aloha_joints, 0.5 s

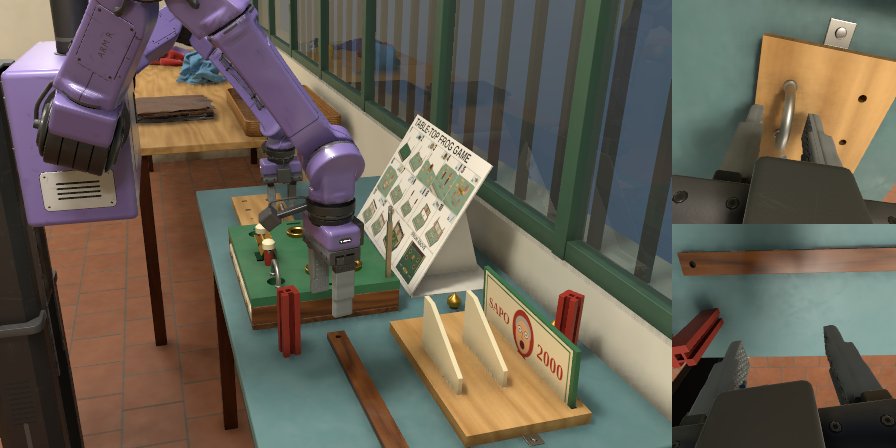R joints 160 23 -14 123 -17 -40 1, 399 -370 172, 0 0 -100, 20 -98 0, 69. L joints 123 51 24 112 -68 -56 -27, 439 303 52, 0 0 -100, -100 -3 0, 37. Torso joints 786. Base. Camera 192 -1231 653, 22 90 -38, 97 -24 0
[2.147, 0.886, 0.425, 1.958, -1.183, -0.971, -0.476, 0.39, 2.793, 0.394, -0.246, 2.145, -0.304, -0.701, 0.015, 0.74, 0.786, 0.000, 0.000, 0.000]

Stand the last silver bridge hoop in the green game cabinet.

[2.147, 0.885, 0.425, 1.958, -1.182, -0.971, -0.475, 0.00, 2.792, 0.394, -0.246, 2.145, -0.304, -0.701, 0.015, 0.74, 0.786, 0.000, 0.000, 0.000]
